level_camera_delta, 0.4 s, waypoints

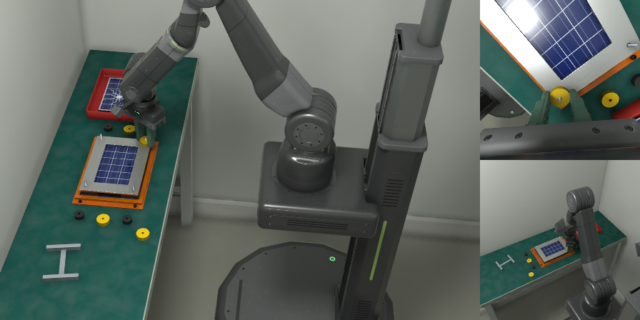R -202 1331 1523, 0 100 -1, -79 0 62, 30. Base. Camera 1376, 3 68 74, 100 -4 0

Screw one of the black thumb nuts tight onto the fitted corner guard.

R500500500501502500516 B500500500
